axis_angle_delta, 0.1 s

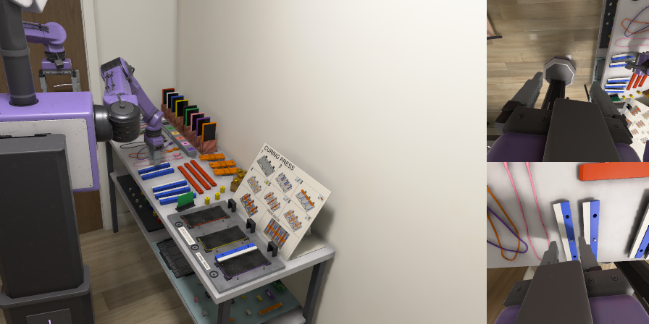R 537 -390 40, -1 0 -100, -94 -34 1, 41. L 515 -45 374, 0 0 -100, 0 -100 0, 94. Base. Camera -1060 -198 923, 82 -32 -48, -32 -94 9

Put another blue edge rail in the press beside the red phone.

right position: 0.5 -1.7 -1.4
left position: 0.0 0.0 0.0
base: 0.0 0.0 0.0
